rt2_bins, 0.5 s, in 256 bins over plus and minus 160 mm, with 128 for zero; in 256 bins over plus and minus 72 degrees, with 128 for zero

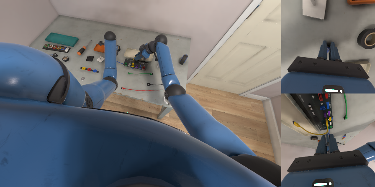R 583 247 112, -8 67 -74, -99 -12 0, 14. L 572 469 17, 2 20 -98, 99 -13 0, 13. Camera 85 22 695, 37 14 -92, 37 -93 0

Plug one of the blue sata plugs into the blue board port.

0 128 128 128 128 128 128 217 140 167 131 128 128 124 255
